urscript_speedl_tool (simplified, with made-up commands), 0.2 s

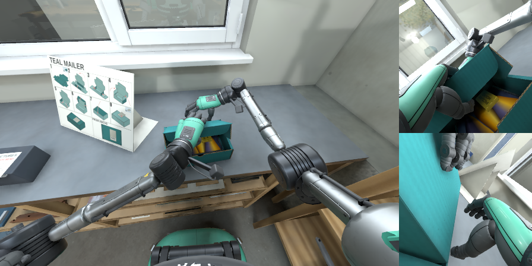R -3 430 441, -34 94 -1, -93 -34 -11, 80, tips 15 -1 124, 21 94 125, 4 94 125, -12 95 122, -28 94 107. L 5 364 309, 16 80 57, -23 59 -77, 39, tips 16 -28 123, 21 -85 126, 4 -80 125, -13 -88 121, -26 -86 110. Base. Head -4 40. Camera 1256, 1 76 65, 100 -1 0

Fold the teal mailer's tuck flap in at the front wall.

right: speedl(in_tool([0.000, 0.000, 0.000, 0.00, 0.00, 0.00]), a=5)
right: rq_move(44)
right: set_thumb([0.000, 0.000, 0.000])
right: set_index([0.000, 0.000, 0.000])
right: set_middle([0.000, 0.000, 0.000])
right: set_ring([0.000, 0.000, 0.000])
right: set_little([0.000, 0.000, 0.000])
left: speedl(in_tool([0.001, 0.004, 0.019, -0.35, 0.05, 0.02]), a=5)
left: rq_move(142)
left: set_thumb([-0.003, 0.047, 0.008])
left: set_index([0.003, -0.029, -0.001])
left: set_middle([0.000, -0.019, 0.001])
left: set_ring([0.000, 0.010, 0.000])
left: set_little([-0.003, 0.012, 0.001])
set_base([0.000, 0.000, 0.00])
set_head([0.00, 0.00])
